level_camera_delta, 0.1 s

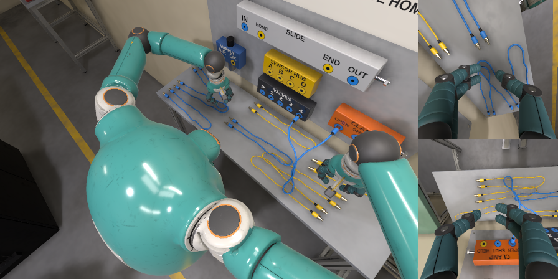R 263 622 196, 9 99 8, -69 0 72, 25, tips 0 -21 146, 12 21 146, -12 20 146. L -52 768 631, 0 100 10, -96 2 -27, 25, tips 0 21 145, 12 -21 147, -12 -21 147. Base. Camera 1675, -11 86 49, 99 13 0

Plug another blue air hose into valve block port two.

R501500501500500500499t500500500i500500500m500500500 L518522494500482499500t500500500i500500500m500501500 B500500500
